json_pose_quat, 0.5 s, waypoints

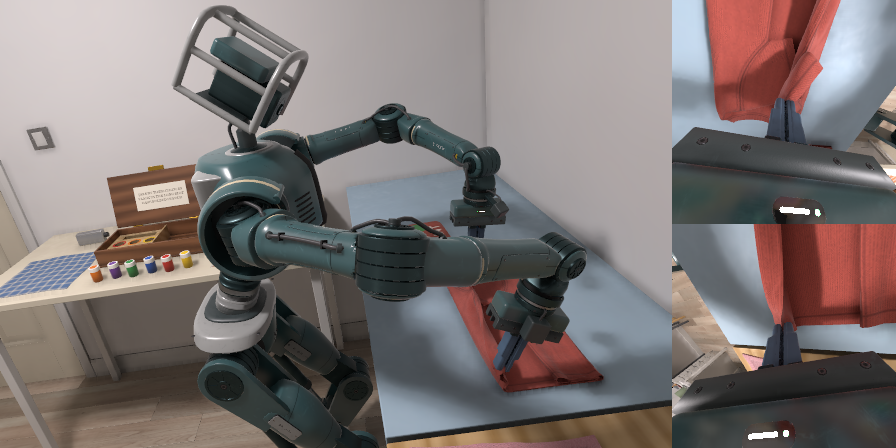R 448 -323 856, -40 1 -92, 92 -1 -40, 2. L 489 -11 905, -10 0 -100, -100 0 10, 2. Base. Camera 241 -934 1408, -6 92 -39, 99 0 -15
{"right": {"position": [0.448, -0.323, 0.856], "rotation": [0.145, -0.696, -0.689, 0.142], "gripper": 0.002}, "left": {"position": [0.489, -0.011, 0.905], "rotation": [0.035, 0.706, -0.706, -0.033], "gripper": 0.002}, "base": [0.000, 0.000, 0.000]}

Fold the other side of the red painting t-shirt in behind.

{"right": {"position": [0.459, -0.323, 0.845], "rotation": [0.185, -0.686, -0.679, 0.183]}, "left": {"position": [0.535, -0.011, 0.869], "rotation": [0.039, 0.706, -0.706, -0.037], "gripper": 0.001}}
